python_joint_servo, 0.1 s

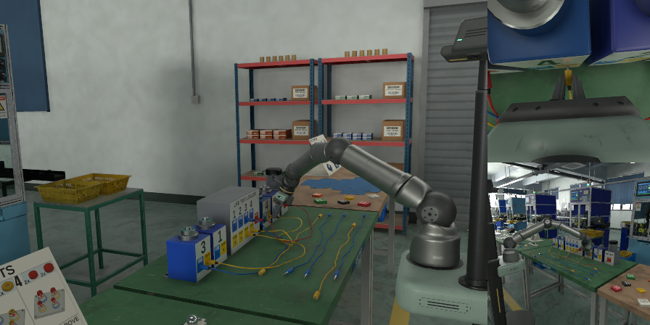R joints 18 60 -30 63 52 49 -60, 698 -363 55, 42 0 -91, -1 -100 0, 12. Torso joints 520. Base. Camera 52 1442 587, 40 -91 -15, -92 -40 -3
arm.servo_j([0.317, 1.042, -0.519, 1.092, 0.913, 0.863, -1.052])
arm.gripper.move(0.012)
torso.move(0.520)
base.move(0.000, 0.000, 0.000)

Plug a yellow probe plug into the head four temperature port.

arm.servo_j([0.322, 1.058, -0.514, 1.059, 0.917, 0.861, -1.041])
arm.gripper.move(0.000)
